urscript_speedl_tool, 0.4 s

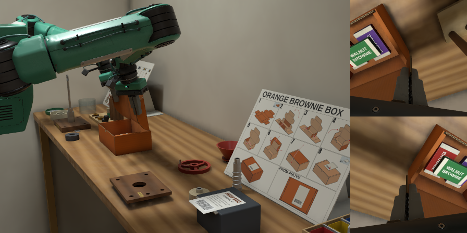R -147 354 1499, 18 97 16, -89 9 45, 2. L -254 353 1730, 25 97 5, 16 -10 98, 2. Base. Camera 521, -1 24 97, 100 3 0

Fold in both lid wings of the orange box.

speedl(in_tool([-0.002, 0.023, 0.001, 0.04, -0.01, 0.48]), a=5) # right
rq_move(245) # right
speedl(in_tool([-0.002, -0.023, 0.001, -0.05, 0.01, -0.46]), a=5) # left
rq_move(245) # left
set_base([0.000, 0.000, 0.000])
